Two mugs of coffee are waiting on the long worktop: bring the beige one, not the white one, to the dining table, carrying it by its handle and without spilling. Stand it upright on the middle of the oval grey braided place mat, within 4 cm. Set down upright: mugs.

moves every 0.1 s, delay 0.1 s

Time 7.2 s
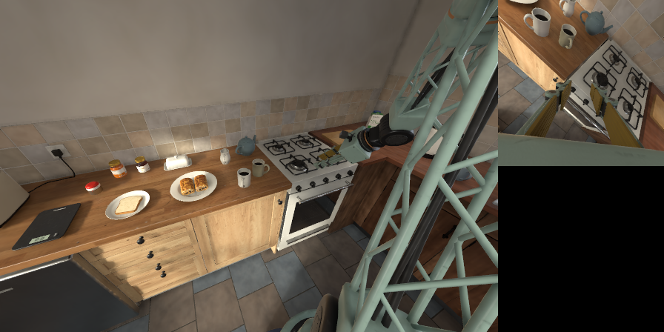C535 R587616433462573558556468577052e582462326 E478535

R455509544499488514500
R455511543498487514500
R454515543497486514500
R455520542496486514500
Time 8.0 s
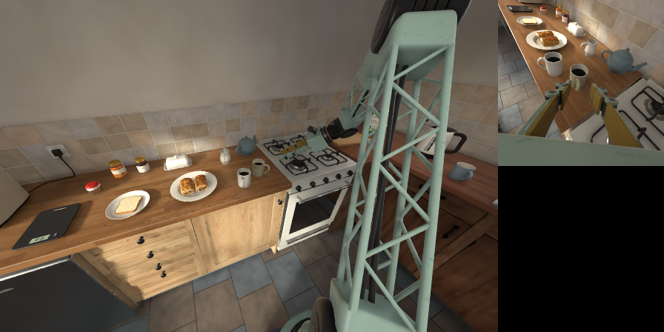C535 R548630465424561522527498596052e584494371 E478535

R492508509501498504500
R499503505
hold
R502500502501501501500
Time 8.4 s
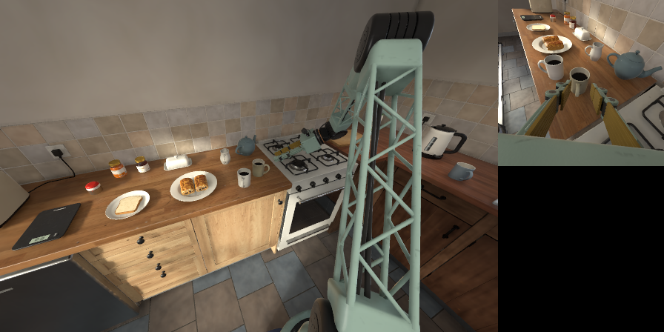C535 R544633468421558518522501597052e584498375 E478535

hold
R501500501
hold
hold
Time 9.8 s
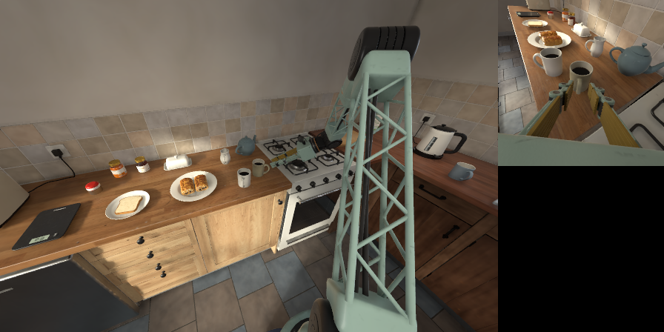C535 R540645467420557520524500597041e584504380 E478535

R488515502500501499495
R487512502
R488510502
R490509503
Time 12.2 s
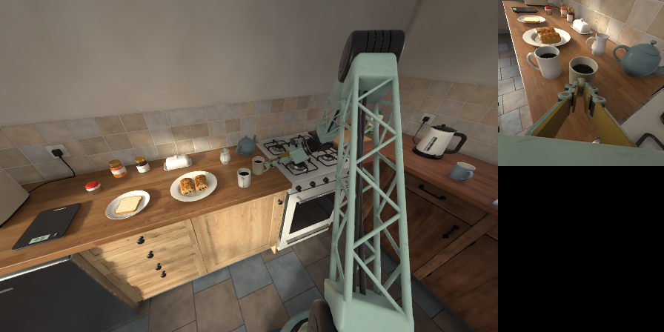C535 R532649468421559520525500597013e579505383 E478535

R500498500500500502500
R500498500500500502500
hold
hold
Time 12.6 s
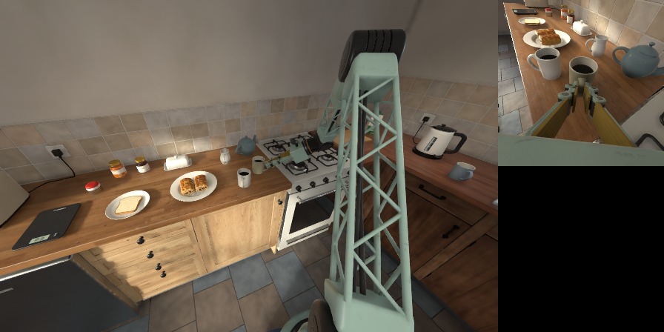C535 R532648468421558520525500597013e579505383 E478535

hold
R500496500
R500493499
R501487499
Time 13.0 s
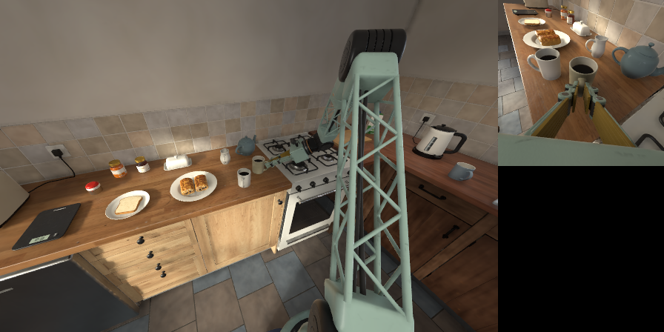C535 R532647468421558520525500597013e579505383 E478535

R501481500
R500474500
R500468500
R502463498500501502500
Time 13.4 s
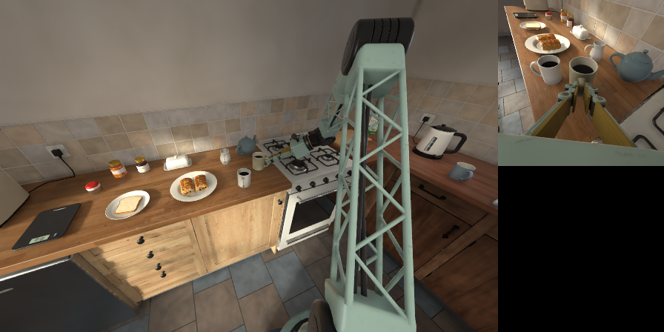C535 R532639468421558520525500597013e578500379 E478535

R503460498500502502500
R505463496501504502500
R507467496501505502500
R510473494500506502500
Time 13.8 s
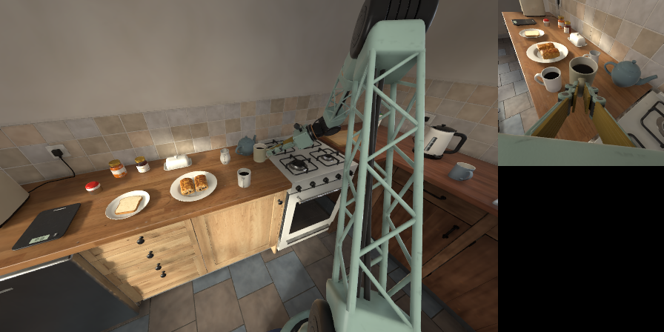C535 R533624467422558525530499596013e576490370 E478535

R512479493499507502500
R513484492500509502500
R516488491501511501500
R518491489500512501500
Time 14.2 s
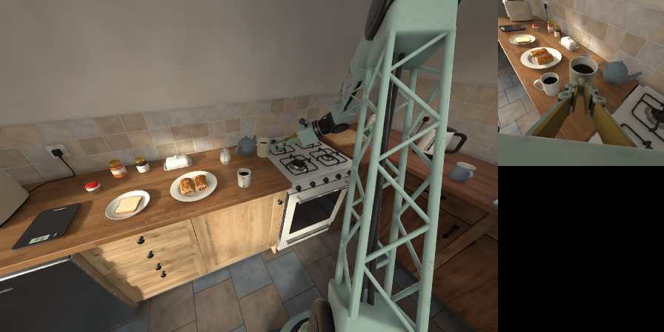C535 R539615464426557537545499590013e576479358 E478535

R519493488499513501500
R520494487499514501500
R520495487499514500500
R521495487499514500500
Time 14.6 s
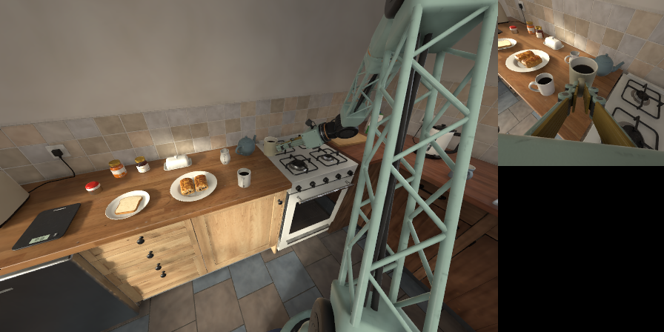C535 R548613459436556553564500577013e576472347 E478535

R521495487499514500500
R520494487499514501500
R520494487500514501500
R520495488499514500500
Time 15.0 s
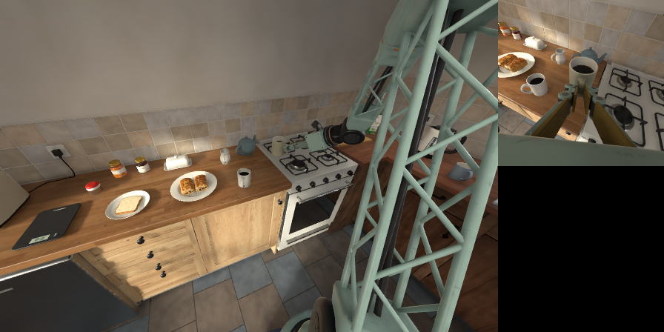C535 R556611454448557564578500563013e575467339 E478535

R520494487499514500500
R520494487499515500500
R521494487500515501500
R520495487500515501500
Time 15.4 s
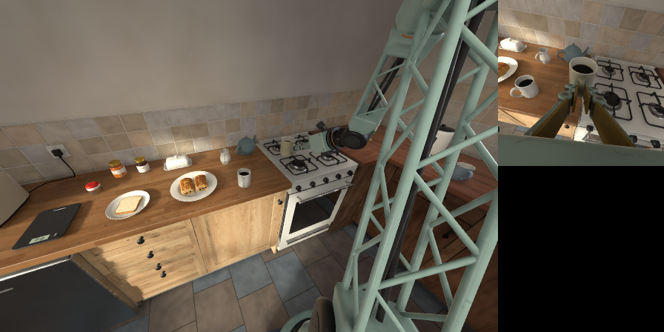C535 R565609449464557574590500543013e572461330 E478535

R520495488500515500500
R520494488500515500500
R520494488500514500500
R520495487500514500500
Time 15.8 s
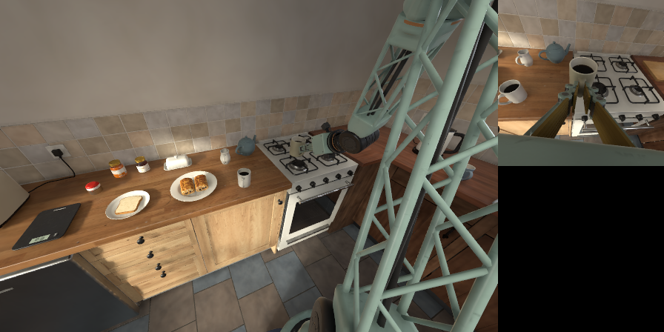C535 R574608443482557580598501521013e568457322 E478535

R520494488501515500500
R520494488501515500500
R520494488500515500500
R519494489500514500500
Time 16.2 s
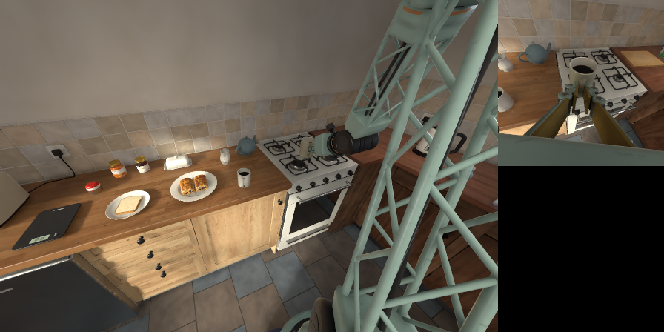C535 R583606437500558582600501499013e564454316 E478535

R517494490501513500500
R515496492501511500500
R512495493501509500500
R509495495501507500500
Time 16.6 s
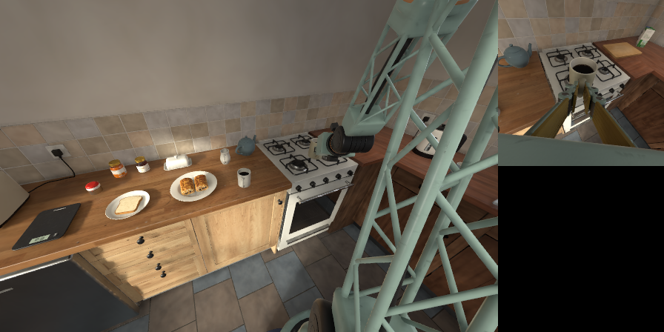C535 R590605433515558580598501481013e560452312 E478535

R507496497501506499500
R505497498501504499500
R502498499501502500500
R501498500502501500500
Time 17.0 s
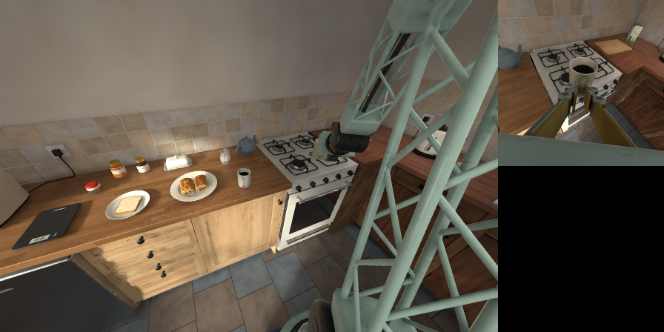C535 R593604431522559578596501473013e558451310 E478535

hold
R500498500502500499500
hold
R500498500501500499500
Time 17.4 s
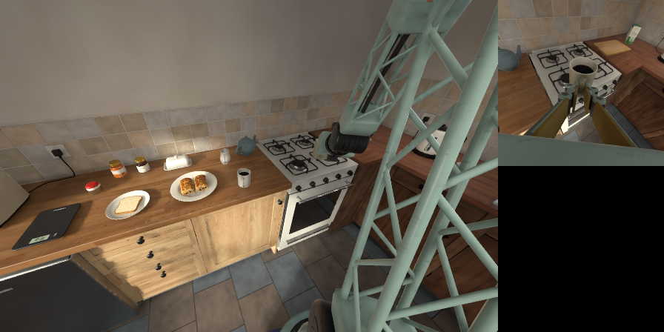C535 R593604431522558579596501472013e558451310 E478535

hold
R500499500502500499500
R500499500
hold
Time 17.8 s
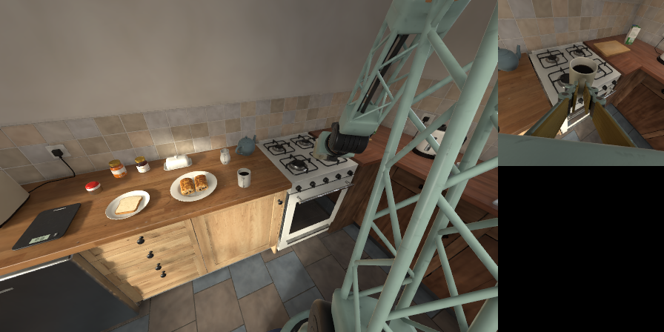C535 R593604431523557579596500472013e558451310 E478535

hold
B500500497
B500500493
B500500487
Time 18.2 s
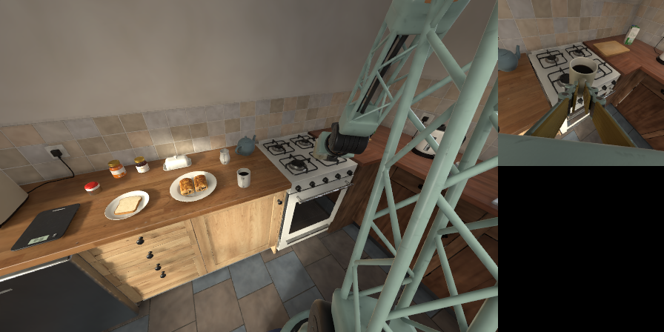C535 R593604431523557579596500472013e558451311 E478535

B500500482
B500500476
B500500471
B500500466
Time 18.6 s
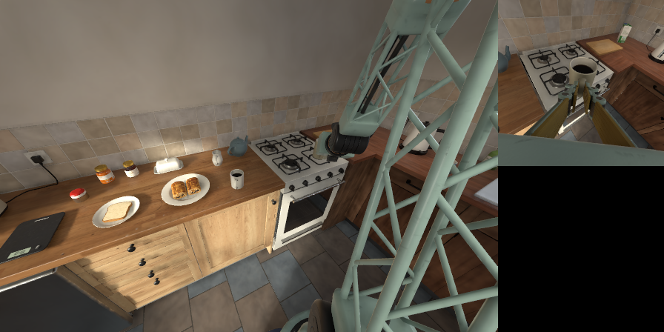C535 R593604431522557579596500472013e558451311 E478535

B500500462
B500500457
B500500452
B500500447
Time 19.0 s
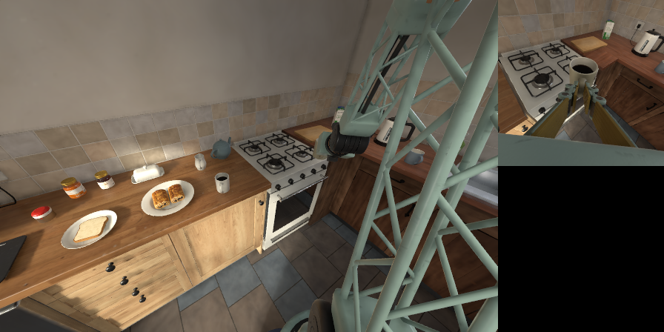C535 R593604431522557579596500473013e557451311 E478535

B500500443
B500500439
B500500436
B500500432
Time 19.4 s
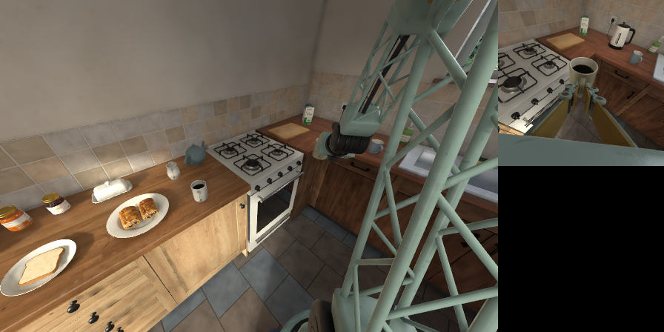C535 R593604431522557579596501473013e557451311 E478535

B500500428
B500500425
B500500423
B500500420
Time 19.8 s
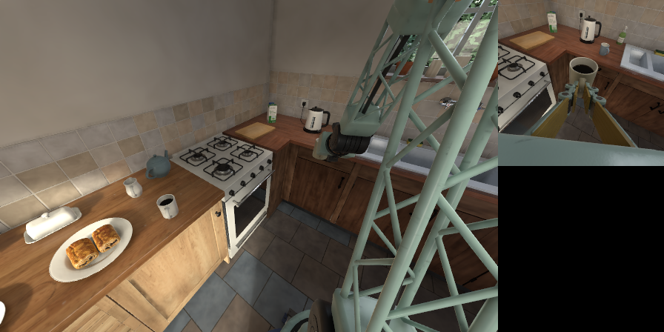C535 R593604431522557579596501473013e559451310 E478535

B500500418
B500500416
B500500415
B500500414
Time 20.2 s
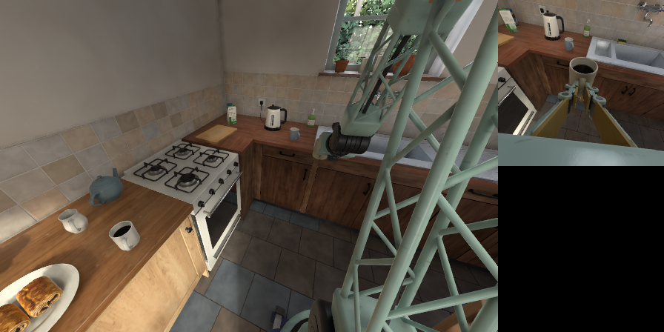C535 R593604431522557579596501473013e557451311 E478535

B500500413
R499498499501501500500 B500500412
B500500412
B500500412
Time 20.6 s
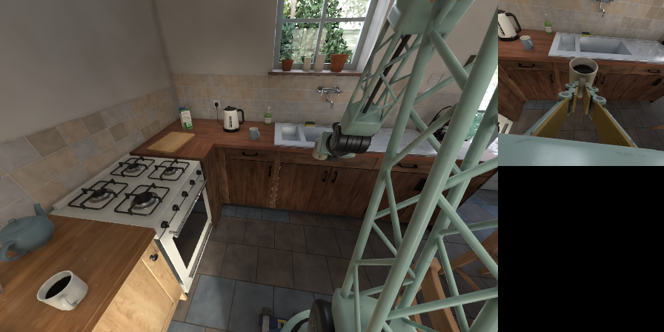C535 R593604431521558579596502473013e557451311 E478535

R500499500 B500500413
B500500413
B500500414
B500500416
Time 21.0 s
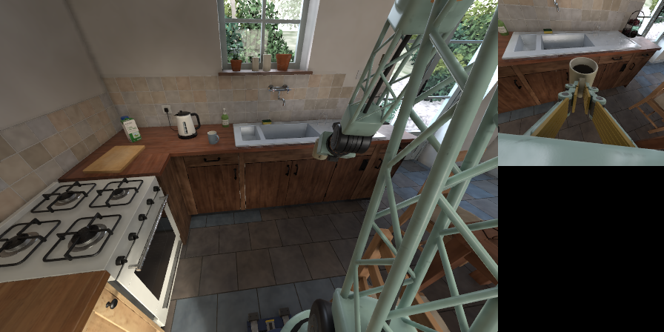C535 R593604431521558579596502473013e559451310 E478535

B500500418
B500500420
B500500422
B500500425
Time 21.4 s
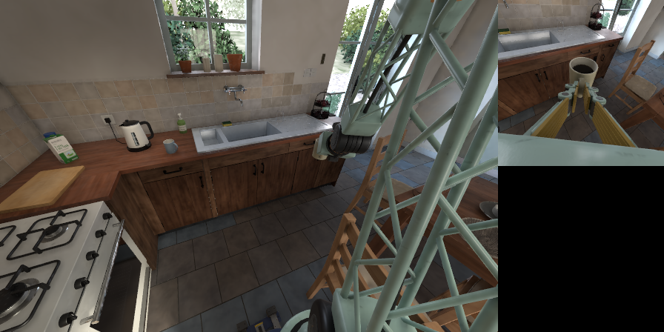C535 R593604431521558579596502473013e557451311 E478535

B500500428
B500500430
R500498500500501499500 B500500434
B500500438
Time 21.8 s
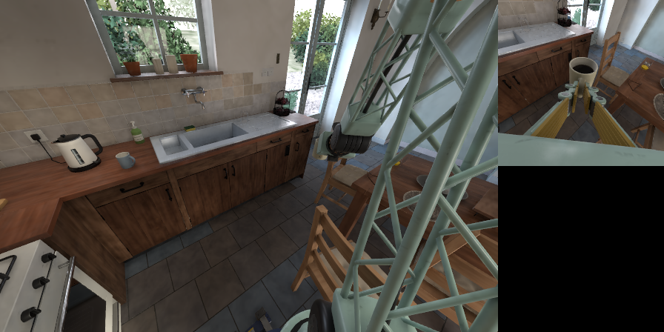C535 R593604431521558579596502473013e557451310 E478535

B500500442
B500500447
B500500451
B500500456
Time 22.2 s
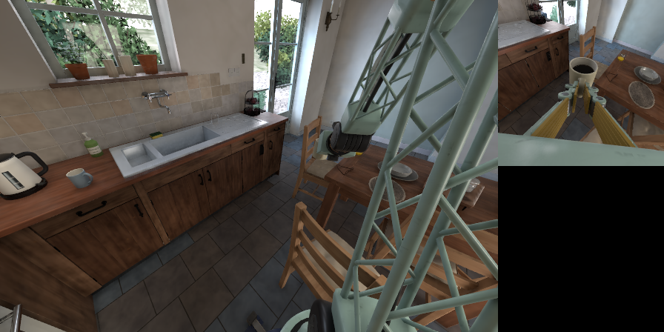C535 R593604431521559578596501473013e558451310 E478535

B500500460
B500500465
B500500470
B500500475
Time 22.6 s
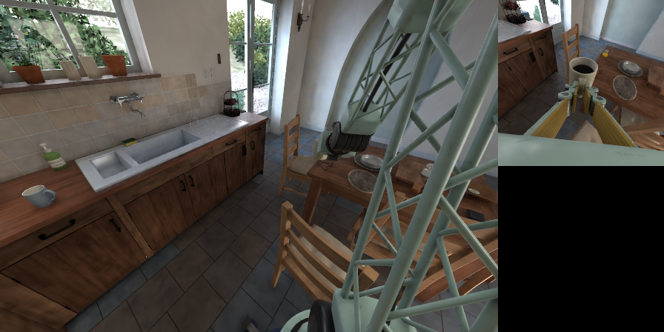C535 R593604431521559578596501473013e558451310 E478535

B500500480
B500500486
B500500491
hold
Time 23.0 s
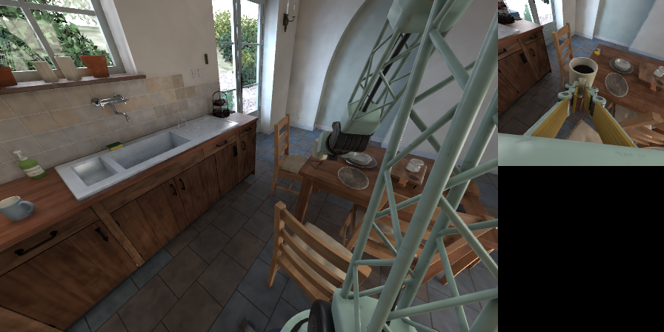C535 R593604431522559578596501473013e558451310 E478535

hold
hold
R502499501501501500500
R506500503
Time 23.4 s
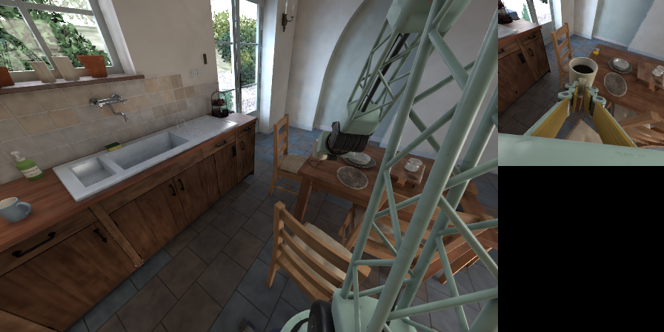C535 R593604431522559578596501472013e558451310 E478535

R511501507501502500500
R516501510502503499500
R521503514502505499500
R526505517502506499500
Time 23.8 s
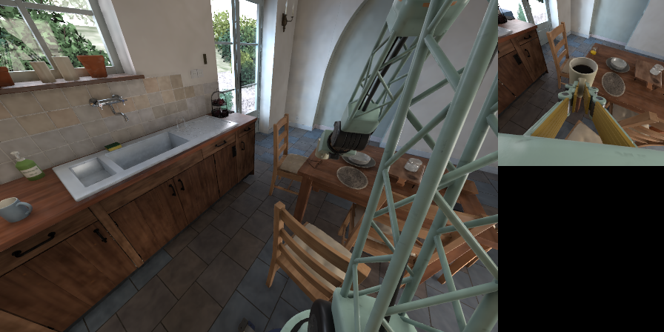C535 R600605436526558577595501468013e561453315 E478535

R532508521501507499500
R537510524502509499500
R540515526502510499500
R542518528502510498500
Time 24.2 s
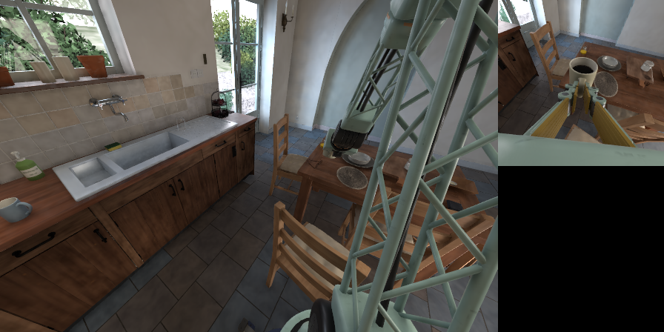C535 R613609444533559574591501458013e565457323 E478535

R543522528502510498500
R542525527502510498500
R540528525502509499500
R538530525502509499500
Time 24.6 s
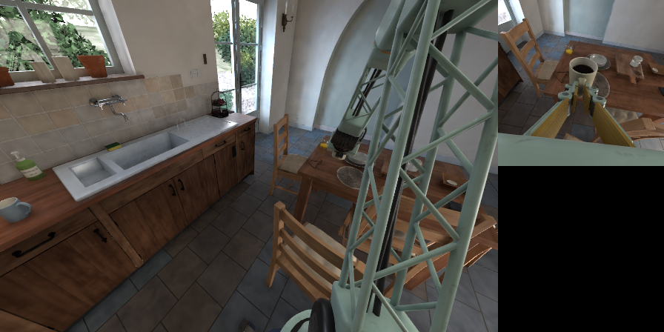C535 R631619456544558568584500446013e572467340 E478535

R537532524502509498500
R536535523502509498500
R535536522502508499500
R535536522501507499500
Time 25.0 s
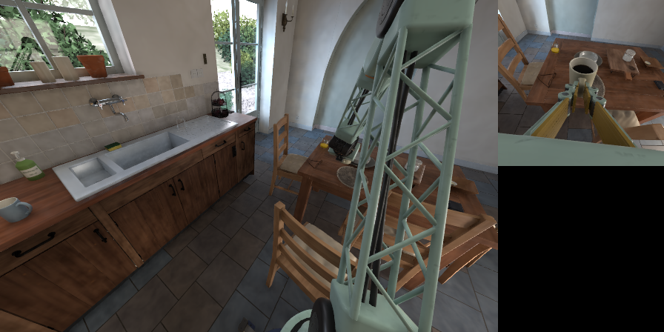C535 R649636468554558561575501434013e583484362 E478535

R535536522501508499500
R534536523502508499500
R531535522502507498500
R529532520502506498500
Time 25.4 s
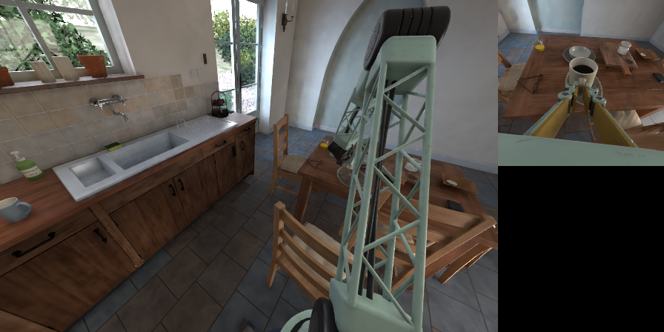C535 R663652478560558554567500426013e590501376 E478535

R527528517502506498500
R524525515501505499500
R520521513501504499500
R517517511502504498500
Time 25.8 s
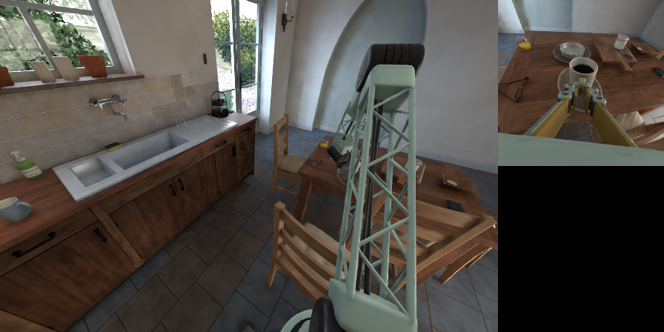C535 R673663484564559549561500421013e594512383 E478535

R514513509502503498500
R511510507501502499500
R507505505501501499500
R503503502
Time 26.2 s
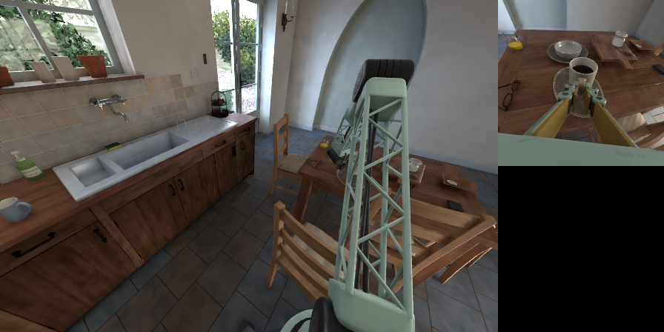C535 R679669488567558547557500418013e597521388 E478535

R501501501
hold
hold
hold
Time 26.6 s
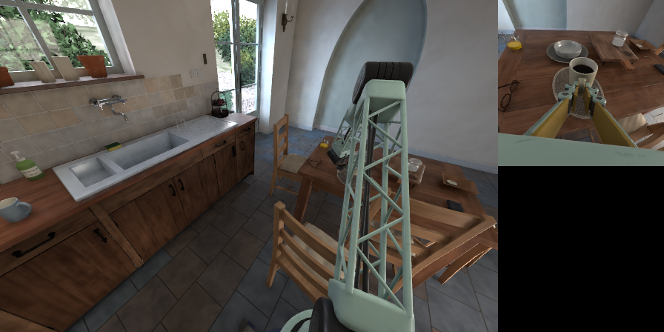C535 R680670489567558547557501418013e598522389 E478535

hold
R500498500501500498500
hold
hold
